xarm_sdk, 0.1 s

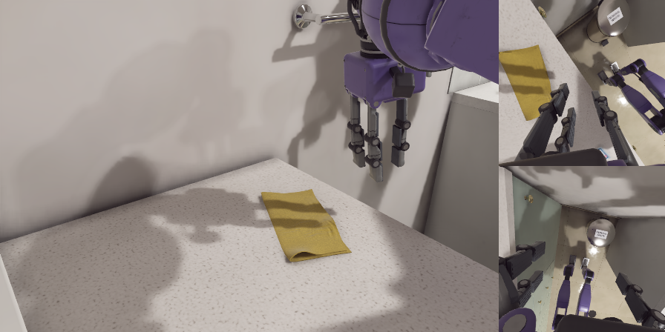R 569 53 1071, 0 0 -100, 0 -100 0, 128. L 446 359 996, -5 -13 -99, -36 -92 14, 40. Camera 66 898 1275, 73 -53 -43, -59 -81 0
right.set_servo_cartesian([568.7, 53.3, 1071.5, -180.0, 0.0, -0.1])
right.set_gripper_position(849)
left.set_servo_cartesian([445.5, 358.8, 996.3, 171.9, -0.1, -21.3])
left.set_gripper_position(268)

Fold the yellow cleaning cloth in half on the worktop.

finish()
